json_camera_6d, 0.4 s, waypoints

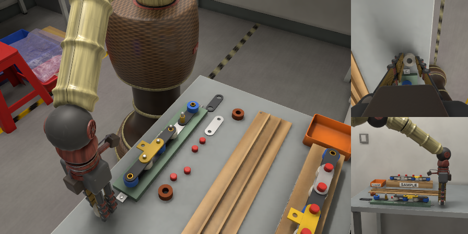R -181 213 721, 1 70 71, -84 -38 39, 36. Base. Camera 1481, -1 -70 -72
{"arm": {"position": [-0.181, 0.213, 0.721], "rotation": [-0.545, 0.601, -0.585, -0.839, -0.381, 0.389], "gripper": 0.036}, "base": [0.000, 0.000, 0.000]}

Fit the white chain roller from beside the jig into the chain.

{"arm": {"position": [-0.122, 0.109, 0.736], "rotation": [-0.544, 0.603, -0.583, -0.839, -0.382, 0.388], "gripper": 0.026}, "base": [0.000, 0.000, 0.000]}
